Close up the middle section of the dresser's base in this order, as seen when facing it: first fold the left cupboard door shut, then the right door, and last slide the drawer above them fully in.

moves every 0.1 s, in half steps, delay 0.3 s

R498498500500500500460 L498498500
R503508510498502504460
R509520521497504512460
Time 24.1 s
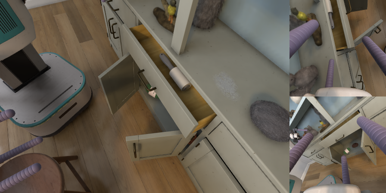C558 R443589277582507557557488419116e307540268 L475586421549573453414532460116e422597528

R519534537494508522460
R523544549492510529460
R524548558492512531460
R522550563492514533460
R521552567494514532470
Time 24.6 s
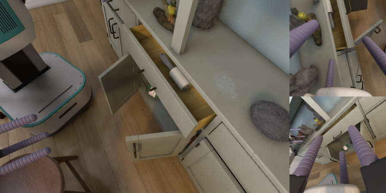C558 R446595283583519553555492417066e310535271 L475586421549573453414532460116e422597528

R517552571494516530500e556454550
R511556573496516530500
R505560576496516530500
R499564576498518530500 L498498500
R493568575500518528500
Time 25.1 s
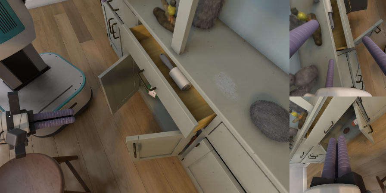C558 R452610302579546540544502410008e322522283 L475586421549573453414532460116e422597528

R490560561499514520500
R487544543501508514500
R486532529501506510500
R490528529501506508500
R488530525500508506500
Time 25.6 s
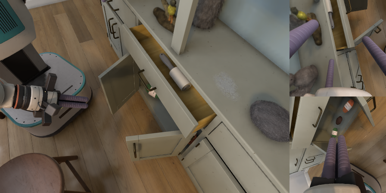C558 R451628321570565528529510405008e334521287 L475587421549573453414532460116e422597528

R484542535501510508500
R479558546503512512500
R473570552503512512500
R470576556505514510500
R470580556505514508500
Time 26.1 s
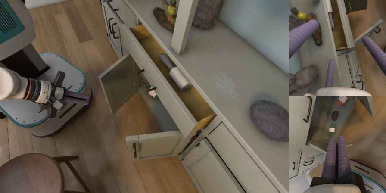C558 R448639330566572524520513403008e334539273 L475586421549573453414532460116e422597528

R470580556505512508500
R472580554504512506500
R472582554506512504500
R476584556506512504500
R480582558506510502500
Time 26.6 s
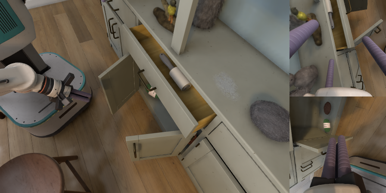C558 R440661346561577518506519402008e346560269 L475587421549573453414532460116e422597528

R482582557506510500500
R486580557508512497500
R492580559508512497500e539596535
R498578562508510495500e535596542
R504576564510510493500e525600544
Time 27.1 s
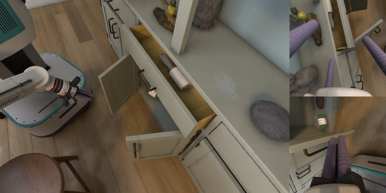C558 R435685362562577516495525403008e359585272 L475587421549573453414532460116e422597528

R511574565511512491500e515606549
R518568563513512489500e508602552
R526560558515512487500
R529546544517512483500
R530528526519510481500
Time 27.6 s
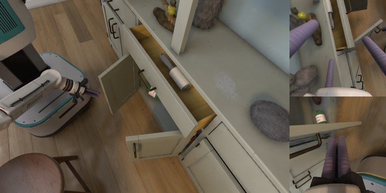C558 R436707380567572516486534407008e368613284 L475587421549573453414532460116e422597528

R523512510515506485500
R510502501
hold
hold
hold
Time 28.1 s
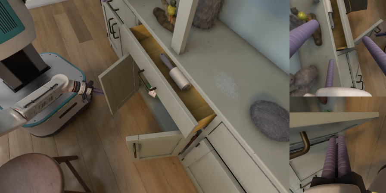C558 R443716389578560519483549415008e363635294 L475587421549573453414532460116e422597528

hold
hold
hold
R498496498
hold
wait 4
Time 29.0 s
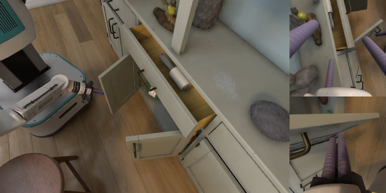C558 R443716388578560519483549415008e363635293 L475587421549573453414532460116e422597528

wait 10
R509500491502502500500
R519502481
R523502478502500498500
R525498478504500498500
R532498474504500500500
R544498467504500500500
R559498460506502498500
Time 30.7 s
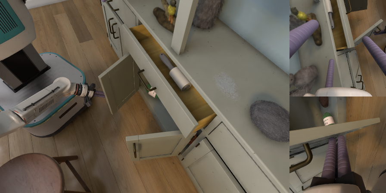C558 R447716384578559520483551415008e362634292 L475587421549573453414532460116e422597528

R573496457508502497500
R585498460508502497500
R592498466510502499500
R592498474510500499500
R595496481508500497500
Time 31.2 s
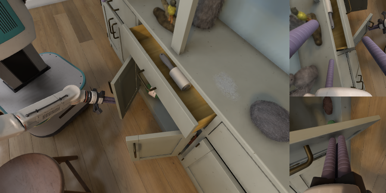C558 R464716374579557522483556419008e362632291 L475587421549573453414532460116e422597528

R598496493508502497500
R596496501508502499500
R591496510508502499500
R585496514506502498500
R575496519506500498500
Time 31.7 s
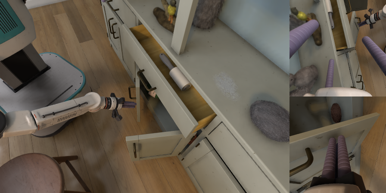C558 R491716369580554527483563424008e370633300 L475587421549573453414532460116e422597528

R564496522506500500500
R545498519504502500500
R531498516502502500500
R519496511
R513496507502500500500
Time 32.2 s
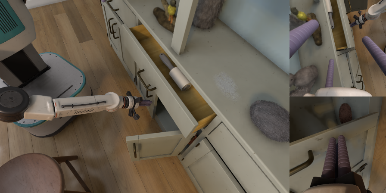C558 R512716373580552530483568428008e382633321 L475587421549573453414532460116e422597528

R506496504
hold
hold
hold
hold
